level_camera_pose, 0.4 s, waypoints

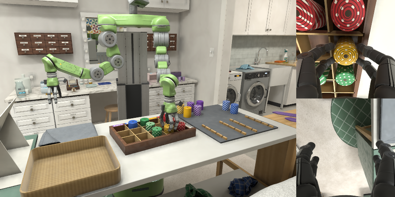R -634 359 1290, 0 100 0, 22 0 -98, 126, tips 18 -74 147, 18 74 147, -18 74 147, -18 -74 147. L 113 459 1038, 0 100 0, 45 0 -89, 47, tips 19 32 146, 18 -32 146, -18 -32 146, -18 32 146. Base. Camera 535, 0 27 96, 100 1 0
R342590572500600500522500402126t500500500i500500500m500500500r500500500 L528615509500600500545500411047t500500500i500500500m500500500r500500500 B500500500

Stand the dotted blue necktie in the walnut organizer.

R342590573500600500522500402126 L535603515500600500545500411050t500501501i500499500r500502501
